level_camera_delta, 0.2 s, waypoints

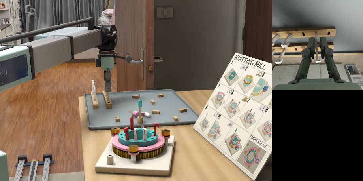R -123 396 1630, 0 100 0, 15 0 -99, 12. Base. Camera 479, 0 24 97, 100 1 0

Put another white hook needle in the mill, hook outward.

R500462498500500500488 B500500500
